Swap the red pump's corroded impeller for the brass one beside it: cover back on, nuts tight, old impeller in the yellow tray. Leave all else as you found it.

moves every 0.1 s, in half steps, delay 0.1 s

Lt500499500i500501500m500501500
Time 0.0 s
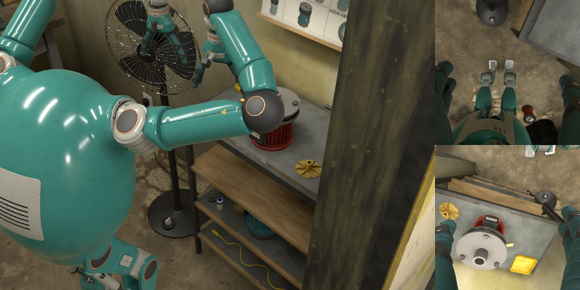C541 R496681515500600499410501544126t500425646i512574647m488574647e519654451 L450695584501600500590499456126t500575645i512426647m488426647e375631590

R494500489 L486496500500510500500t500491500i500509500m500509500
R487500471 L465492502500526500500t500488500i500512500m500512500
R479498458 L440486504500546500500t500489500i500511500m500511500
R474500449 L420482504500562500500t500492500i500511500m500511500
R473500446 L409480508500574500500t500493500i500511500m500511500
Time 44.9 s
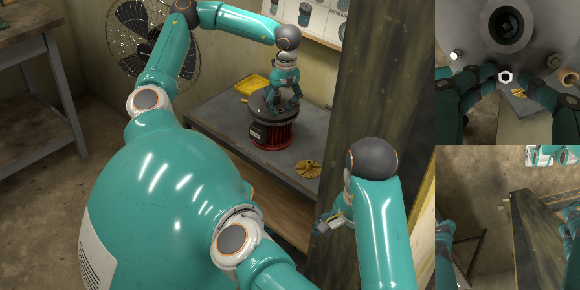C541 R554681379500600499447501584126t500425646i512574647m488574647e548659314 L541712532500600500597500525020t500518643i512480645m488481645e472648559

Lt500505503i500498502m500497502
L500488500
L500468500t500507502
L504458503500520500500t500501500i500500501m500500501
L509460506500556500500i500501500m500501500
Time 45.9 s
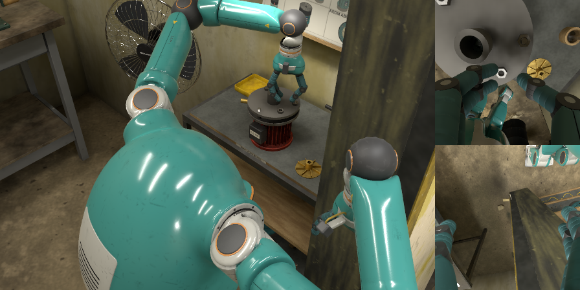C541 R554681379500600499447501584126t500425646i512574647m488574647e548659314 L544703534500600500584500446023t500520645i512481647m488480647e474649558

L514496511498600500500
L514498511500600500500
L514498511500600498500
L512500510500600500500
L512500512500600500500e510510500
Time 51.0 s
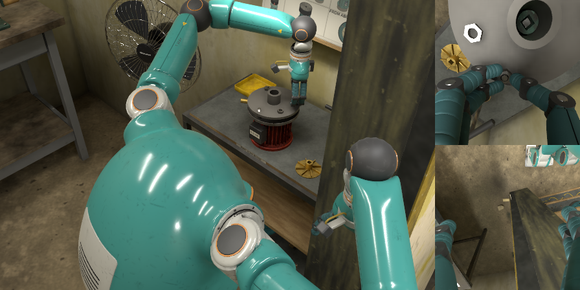C541 R554681379500600499447501584126t500425646i512574647m488574647e548658314 L552711542501600500474500597007t500511644i512486646m488489646e479647555

L496504501500392502500t500501500i500499500m500499500
L498502500502432502500t500502500i500498500m500498500
L500502500502476500500t500504500i500497500m500497500
L500502502500496500500t500504500i500496500m500497500
Lm500497500
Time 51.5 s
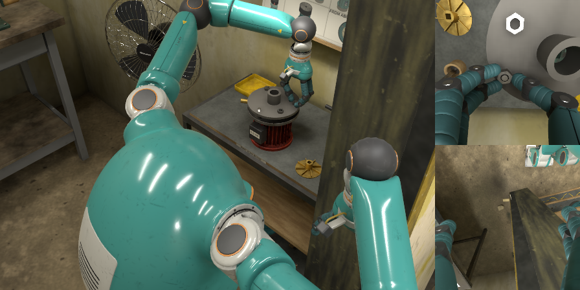C541 R554681379500600499447501584126t500425646i512574647m488574647e548658314 L552712542500600500430500571014t500515644i512482646m488485646e479646555

L500500500500508500500
L502494498500546500500e498496498
L502488500498586500500i500502500
L506486499498602500500t500501501m500499500
L510488500500606500500t500502501i500501500m500499500
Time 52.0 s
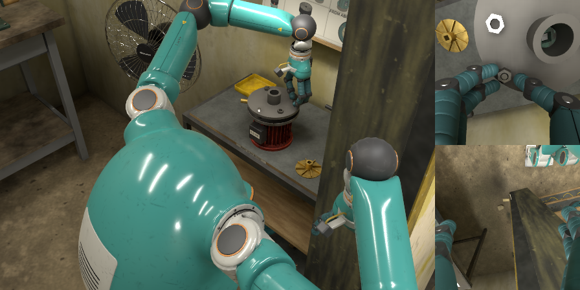C541 R554681379500600499447501585126t500425646i512574647m488574647e548659314 L553709542500600499475501597017t500517645i512482646m488483646e479646555

L508496499500608500500t500502501m500499500
L506498499500608500500m500499500e506508501
L502500498500606500500t500501500
L502500498498606500500t500501500
L502502498498606500500
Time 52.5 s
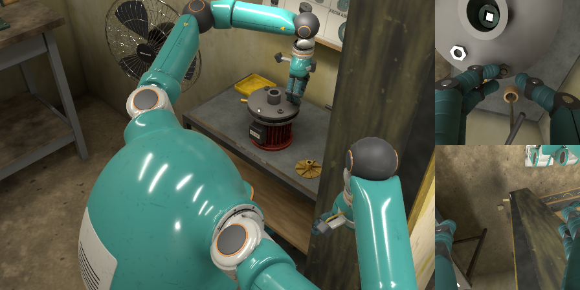C541 R554681379500600499447501584126t500425646i512574647m488574647e548659314 L554709542500600500568500573019t500519645i512482646m488482646e481650556

L502502498500608500500
L501500496500608500500e500506502
L501500496498608500500
L501500496498606500500
L499502496500606500500
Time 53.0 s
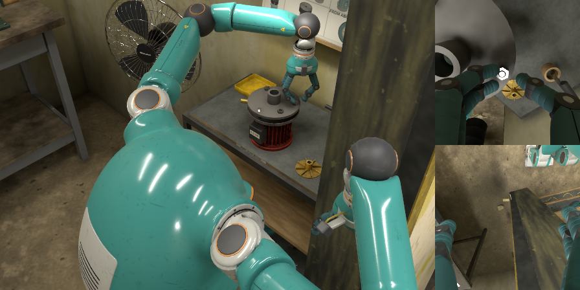C541 R554681379500600499447501584126t500425646i512574647m488574647e548659314 L554709541500600499598500481020t500519645i512482646m488482646e482653557

L498500498500608500500e500506502
L498500498498608500500
L498500498498606500500
L496502497500606500500
L494504499500606500500e495504503
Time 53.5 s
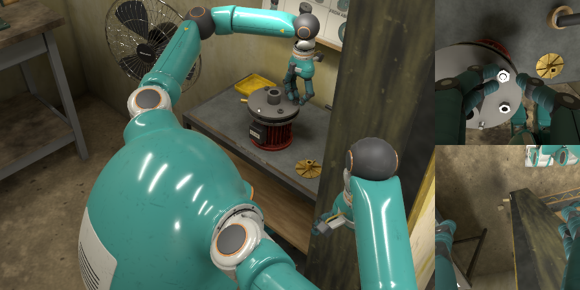C541 R554681379500600499447501584126t500425646i512574647m488574647e548658314 L554709540500600500537500407020t500519645i512482646m488482646e482656558

L489508502498608500500
L491510503498608500500
L496514501500600500500t500496500i500503500m500504500
L498510502500560500500t500495500i500504500m500505500
L500504500500522500500t500495500
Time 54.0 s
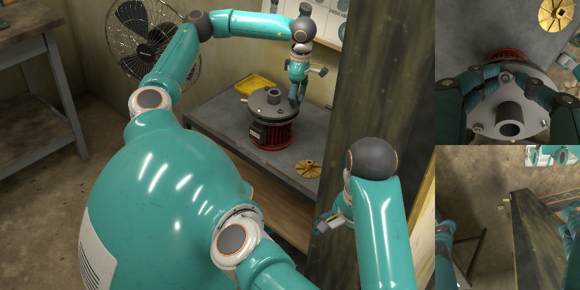C541 R554681379500600499447501585126t500425646i512574647m488574647e548659314 L552711541500600500453500412015t500516645i512484646m488485647e480659559

Lt500495500i500504500m500505500
Lt500495500i500499500m500505500
Lt500499500i500499500m500501500
L500502500t500495498i500504499m500504498
Lt500490495i500510497m500508496
L500502500500492500500t500486493i500511496m500512495
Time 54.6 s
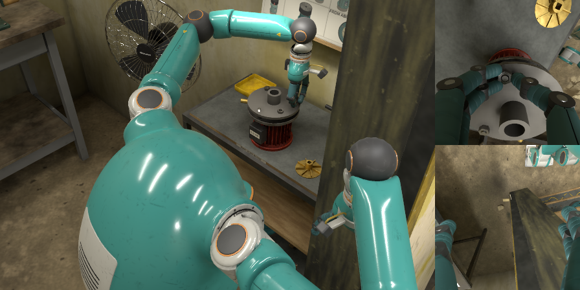C541 R554681379500600499447501584126t500425646i512574647m488574647e548659314 L552711541500600500451500413008t500512645i512487646m488488646e480659559

L502500500500454500500t500491496i500506498m500507497
L502500500500414500500t500491496m500508497
L504500501500396500500i500506498e501486496
L504500501500394500500t500490496
L504500503502392500500t500489496i500507498m500509497
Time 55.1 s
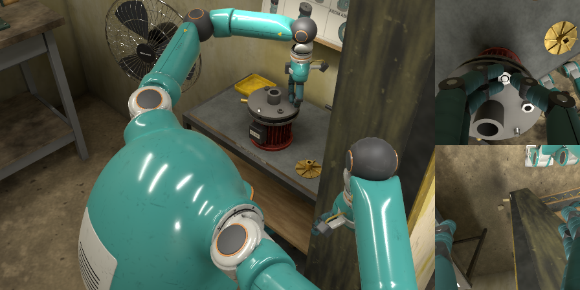C541 R554681379500600499447501584126t500425646i512574647m488574647e548659314 L553711541500600499522499402006t500511645i512488646m488488646e481657558

L504500503502392500500t500488495i500508497m500510496
L504500503502394500500t500487494i500509497
L504500503502392500500t500486494m500511496e497484495
L501502504500392500500
L501500504500392500500
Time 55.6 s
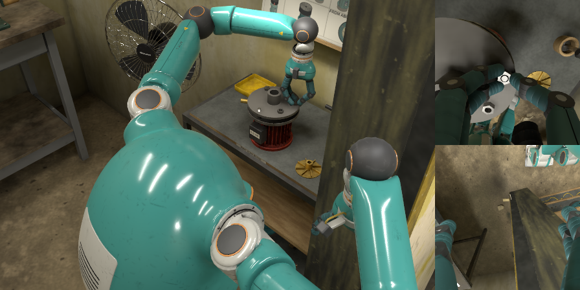C541 R554681379500600499447501584126t500425646i512574647m488574647e548659314 L553711541500600500594500467005t500511645i512488646m488488646e481654557

L499502504502392500500
L499502504502394500500
L499500504502392500500
L497500504500392500500e494486497
L497502504500394500500
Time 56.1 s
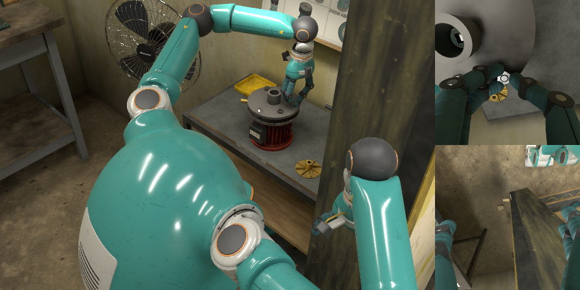C541 R554681379500600499447501584126t500425646i512574647m488574647e548659314 L553711542500600500578500562005t500511645i512488646m488488646e480651557

L497502504502392500500
L498502502502392500500
L496502501500392500500e497482495
L496500501500394500500
L496500499500394500500t500491496i500507497m500509497
